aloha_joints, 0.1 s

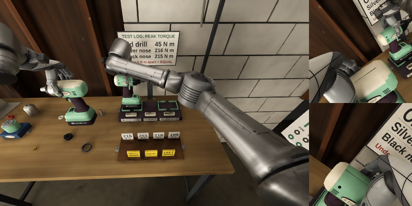R joints 86 9 -62 64 44 -84 69, 778 135 1167, 0 -1 -100, 100 -1 0, 53, tips 13 18 134, 25 86 135, 7 87 136, -12 87 132. L joints 127 95 -122 134 73 -55 67, 570 347 1256, 0 0 -100, -100 0 0, 55, tips 13 -14 134, 25 -85 136, 6 -86 136, -11 -86 131. Torso joints 829. Base. Camera 146 2 1535, 75 -3 -66, -4 -100 0
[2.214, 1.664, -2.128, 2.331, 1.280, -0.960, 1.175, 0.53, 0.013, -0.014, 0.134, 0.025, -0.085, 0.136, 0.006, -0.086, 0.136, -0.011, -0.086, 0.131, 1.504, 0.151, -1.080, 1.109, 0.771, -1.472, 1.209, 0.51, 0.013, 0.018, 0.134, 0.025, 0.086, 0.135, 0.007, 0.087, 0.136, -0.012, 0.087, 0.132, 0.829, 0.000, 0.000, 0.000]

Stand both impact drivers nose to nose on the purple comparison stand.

[2.224, 1.667, -2.123, 2.334, 1.291, -0.971, 1.171, 0.38, 0.017, -0.055, 0.123, 0.023, -0.062, 0.131, 0.006, -0.072, 0.132, -0.011, -0.079, 0.131, 1.496, 0.153, -1.080, 1.121, 0.766, -1.472, 1.208, 0.37, 0.018, 0.058, 0.122, 0.024, 0.063, 0.130, 0.006, 0.074, 0.132, -0.012, 0.080, 0.131, 0.830, 0.000, 0.000, 0.000]
